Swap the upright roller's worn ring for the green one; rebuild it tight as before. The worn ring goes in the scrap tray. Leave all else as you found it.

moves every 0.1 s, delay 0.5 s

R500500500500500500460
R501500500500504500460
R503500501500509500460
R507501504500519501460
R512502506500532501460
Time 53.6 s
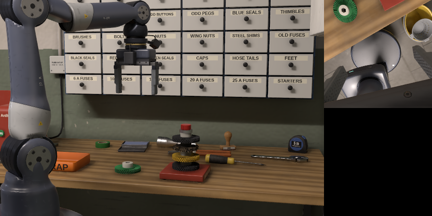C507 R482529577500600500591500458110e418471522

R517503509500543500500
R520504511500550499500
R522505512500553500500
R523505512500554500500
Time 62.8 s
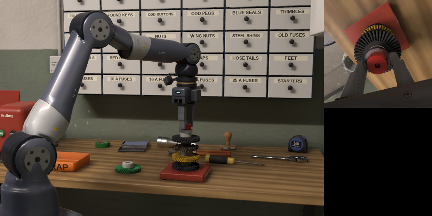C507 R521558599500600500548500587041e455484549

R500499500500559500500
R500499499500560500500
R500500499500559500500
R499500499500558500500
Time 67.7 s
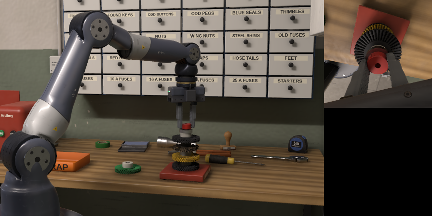C507 R521558599500600500591500542031e454484549

R500499500500458500500
R500499500500472500500
R500499500501487500500
hold
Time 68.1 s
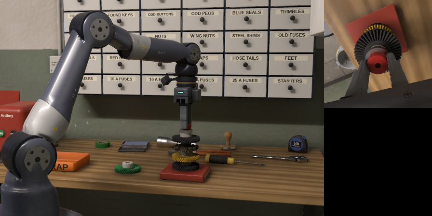C507 R521558599500600500534500594031e454484549

hold
R500499500500500500510
hold
hold
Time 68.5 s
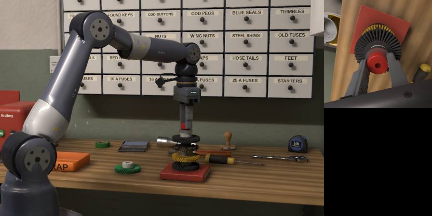C507 R521558599500600500464501593031e454484549

hold
R499500499500503500500
R499499499500514500500
R500499499500528500500
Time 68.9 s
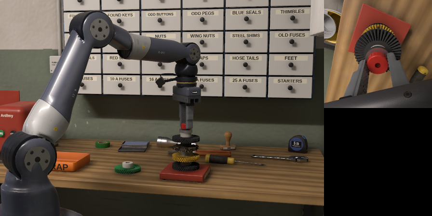C507 R521558599500600500458501591037e454484549

R500499500500543500500
R500500500500554500500
R499500499500558500500
R499500499500559500500
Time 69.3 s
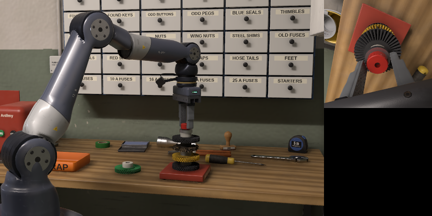C507 R521558599500600500459501591041e454484549

R500499499500559500500
R500499500500559500500
R499499499500559500500
R499500499500558500500
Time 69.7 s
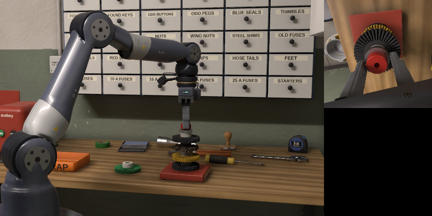C507 R521558599500600500518500598041e455484549

R500500499500558500500
R500499500499559500500
R500499500499560500500
R499500500500559500500
